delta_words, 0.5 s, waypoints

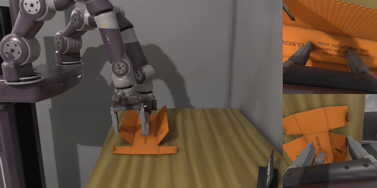R -50 359 909, 9 100 0, -99 9 5, 86. L 9 409 1029, 1 100 0, 5 0 100, 93. Base. Camera 424, -1 25 97, 100 3 0

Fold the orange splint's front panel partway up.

R right 55 up 16 near 4 tipleft 3 close 1 L left 2 down 13 away 2 tipaway 1 open 1 B500500500
